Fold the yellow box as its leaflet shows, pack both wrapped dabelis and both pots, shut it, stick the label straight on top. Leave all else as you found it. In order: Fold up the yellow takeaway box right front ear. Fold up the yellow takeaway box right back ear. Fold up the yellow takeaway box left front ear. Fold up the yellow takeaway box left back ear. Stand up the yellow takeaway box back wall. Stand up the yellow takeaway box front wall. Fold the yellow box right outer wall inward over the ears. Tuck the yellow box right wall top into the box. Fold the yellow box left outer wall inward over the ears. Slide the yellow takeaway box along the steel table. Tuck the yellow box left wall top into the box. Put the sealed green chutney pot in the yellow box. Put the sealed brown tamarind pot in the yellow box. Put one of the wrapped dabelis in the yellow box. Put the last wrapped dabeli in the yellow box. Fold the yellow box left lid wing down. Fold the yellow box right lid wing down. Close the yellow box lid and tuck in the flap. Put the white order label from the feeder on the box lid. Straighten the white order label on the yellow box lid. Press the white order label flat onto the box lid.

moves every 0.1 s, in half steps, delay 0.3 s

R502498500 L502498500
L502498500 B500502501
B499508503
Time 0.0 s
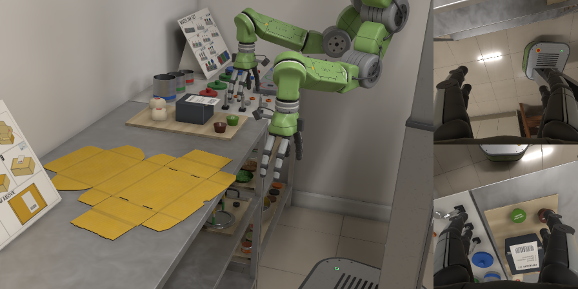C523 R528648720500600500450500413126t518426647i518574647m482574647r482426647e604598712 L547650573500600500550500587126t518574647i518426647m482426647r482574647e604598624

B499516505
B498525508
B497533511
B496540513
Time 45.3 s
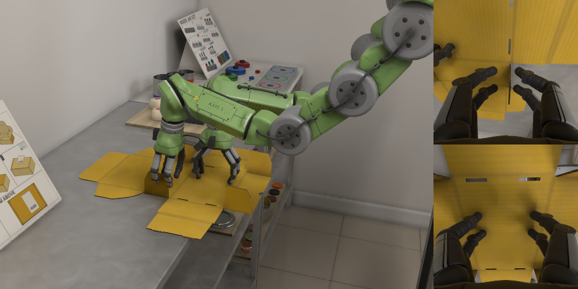C523 R504676607499600500595500470082t518452647i518549646m482550646r482454647e580619609 L471664578489599512468508405029t518523647i518478647m482478647r482523647e546613538

Rr500490500
Ri500497502
Ri500497502m500491501r500490500
Ri500497502r500489501 L493504503
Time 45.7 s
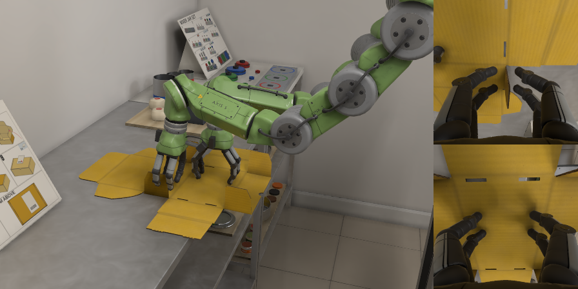C523 R504676606500600500595500470081t518452647i518549646m482549646r482454647e580619609 L472666577487599504470500405029t518523647i518478647m482478647r482523647e548613540

Rm500491501r500489501 L491506503
Rm500490501
Ri500496502
Rr500488501 L495504503
hold
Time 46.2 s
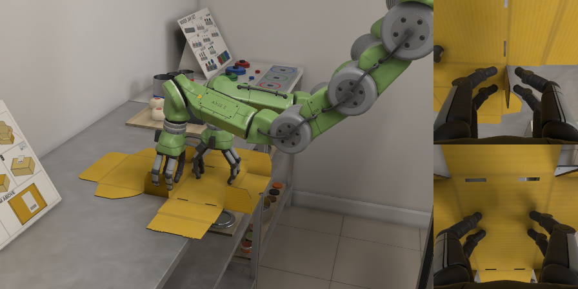C523 R504676606500600500595500470081t518452647i518549646m482549646r482453646e580619609 L471666577487599504470500405029t518523647i518478647m482478647r482523647e547613541

Lt500508500i500493500m500509500r500491500
R508546501m500490501 Lm500515495r500484495
Rr500488500 Lm500516495r500484494
Lm500515494r500484494
Rr500487500 Lm500512496r500488496
Lm500513495r500487495
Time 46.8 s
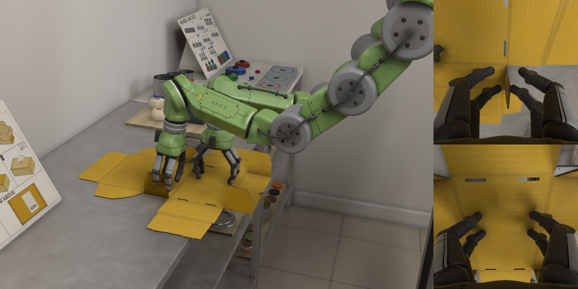C523 R504676606500600500595500470081t518452647i518548646m482549646r482453646e580619609 L471666577487599505470500405042t518530647i518472647m482488644r482512645e547613541

Lm500513494r500486493
Rm500489501
Ri500496502r500486500
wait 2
L509500497497500495500
L524494492495502491500
Rr500485500 L533496487496502489500
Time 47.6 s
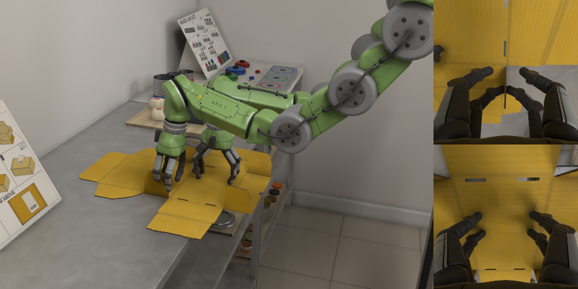C523 R504676606500600500595500470081t518452647i518548646m482548646r482453646e580619609 L471666577487599505470500405044t518531647i518471647m482493643r482507643e547613541

L535502488496500489500
L537508488496500487500
L537514488496500487500
Rm500488501r500484500 L535522488496500489500
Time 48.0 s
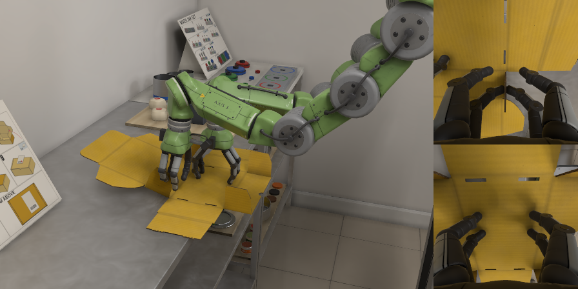C523 R504676606500600500595500470081t518452647i518548646m482549646r482453646e580619609 L476664575491600503469500405044t518531647i518471647m482493643r482507643e549614540

Ri500495502 L532530489495500491500
L530536491497500493500
Rr500484500 L526540492
L517542493
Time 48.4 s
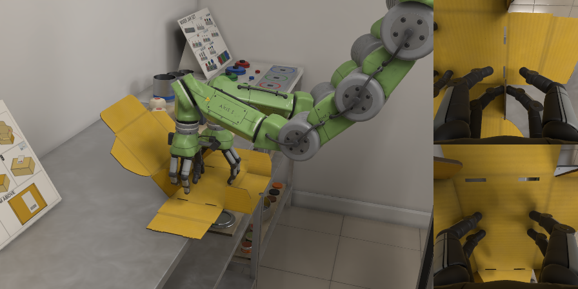C523 R504676606500600500595500470081t518452647i518548646m482548646r482453646e580619609 L484666573497600501469500405044t518531647i518471647m482493643r482507643e552616539

Ri500496502 L509542495
L502542498
R506544503i500497502 L498542502
R504530503m500490501 L494532501
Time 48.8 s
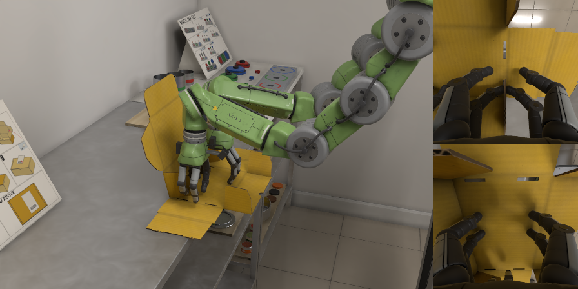C523 R504676606500600500595500470080t518452647i518547647m482548647r482452647e580619609 L489672571499600500469500405044t518531647i518471647m482493643r482506643e556619537

R504518503i500498502m500491501r500486499
R499516504i500500502r500491499 Lt500501500
R499514504i500502501m500494500r500505500 Li500499501
Ri500502501m500496500r500512500 Lt500502500i500499502
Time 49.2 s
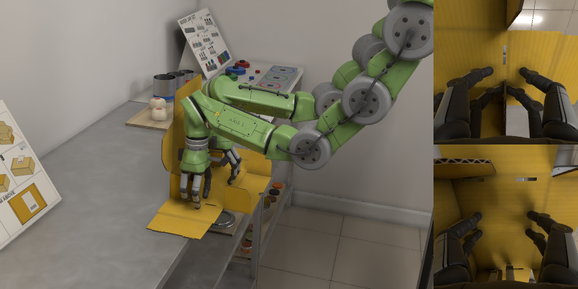C523 R505675606500600500595500470077t518452647i518544647m482545647r482443647e580619609 L490676571499600500469500405044t519530647i518471646m482493643r482506642e558620536

Ri500502500m500498500r500512500 Lt499503500
R504510501t500502500i500499500m500494500r500501500 Li500499503
R515482495499498508500t500508500i500494499m500491499r500502500
R529454487498498514500t500511500i500489499m500488499r500507500
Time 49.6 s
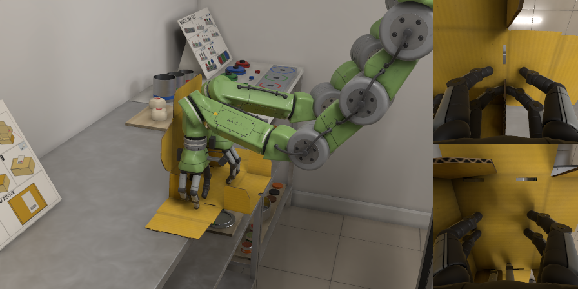C523 R504675606501600500595499469077t518452647i518545648m482542647r482447647e580619609 L490676571500600500469500405044t519531646i518471646m482493643r482506642e558620536

R536450478496496524500t500510500i500489499m500488500r500512500 Lt501498500i500498500
R542468469494494532500t500511500i500488500m500489500r500512500 Lt502495501i500496500
R543482465494492535500t500512500i500488500m500495500r500512500 Lt502493501i500495500
R541488465493492537500t500512500i500495500m500496500r500512500 Lt502493500i500495500
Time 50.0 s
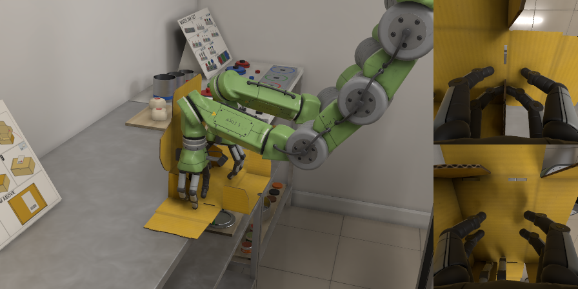C523 R508669605494600499595505470060t518461647i518537647m482532646r482453646e585622609 L489676571500600501469501405045t518533646i518472647m482493643r482506642e557620536

R540490466493492537500t500506500i500495500r500512500
R540492466491492537500t500503500i500497500r500512500 Lt501498499i500498501
R539492464491490537500t500508498i500488497m500489497r500509498
R539494462491490539500t500501500i500498500m500499500r500501500
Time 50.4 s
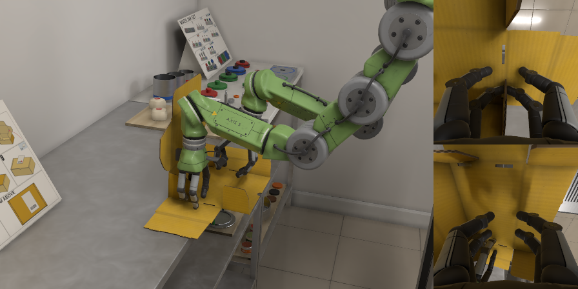C523 R516666597470595494593528475035t518475647i518526647m482524647r482467647e605630608 L489676571499600499469499405044t519529647i518469646m482493643r482506642e557620536

R538498458493492539500t500501500i500498500m500499500r500503500 Lt498505500i500502501
R535504451493492537500t500497501i500504501m500505501r500501501 Lt496507500i500502502
R530510444493492537500 Lt495508501i500503503
R527514440491492537500 Lt496506501i500503502
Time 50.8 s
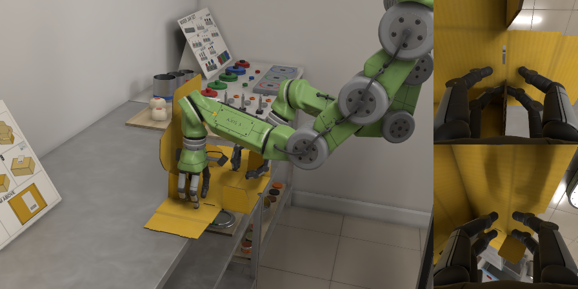C523 R524663590446583486583551479025t518479646i518520646m482519646r482476646e628633610 L489676571499600500469500405043t520529646i518470646m482493643r482506642e557620536

R527516438491492539500 Lt499502502i500500503
R525524439491492537500 Lt503497501i500497502
R515546452493492529500
R499568469495494519500
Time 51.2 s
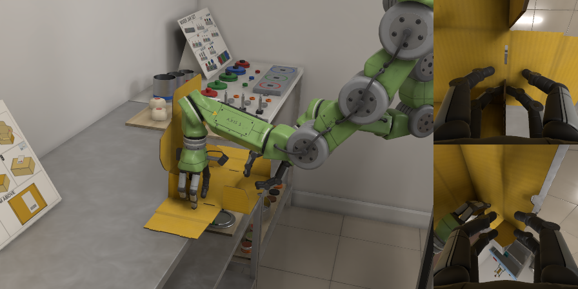C523 R530664578427565479568570480029t518477647i518523646m482522646r482477647e646631617 L489675572500600501469501405046t515535647i518473647m482493643r482506642e557620536

R481568491
R466550506
R451524516
R450506518
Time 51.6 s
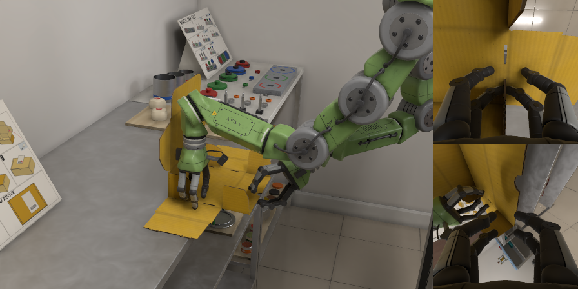C523 R533674570418550474555581480029t518477647i518523646m482523646r482477647e650629623 L489675571500600500469500405045t518533648i518472647m482493643r482506642e557620536

R470484511494512497500
R491468506487524496500
R495458505483530495500
R491458506483532495500
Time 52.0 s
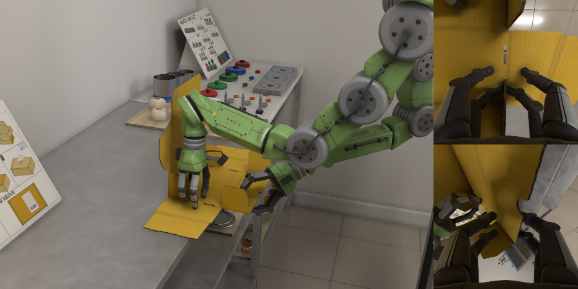C523 R524678573417550474555581479029t518477647i518523646m482523646r482477647e645631618 L489675571500600501469500405045t518533648i518472647m482493643r482506642e557620536

R483460507483532495500m500494499
R476462508481532495500m500490498
R470468511481532493500m500487498
R466476510483532491500m500486498
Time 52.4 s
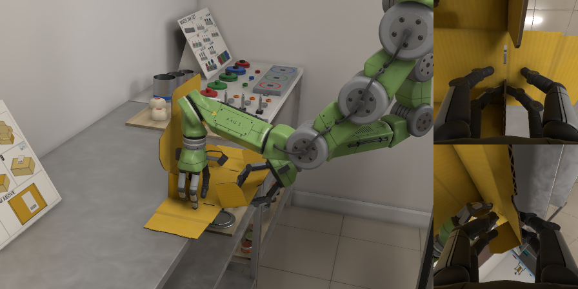C523 R523671574415551486552575459029t518477647i518523646m482531648r482477647e644631619 L489675571500600500469500405045t518533648i518472647m482493643r482506642e557620536

R461484512485528491500m500485498
R463494514487522492500m500487497
R465498514491518492500m500488497
R467498513493516495500 L503520496
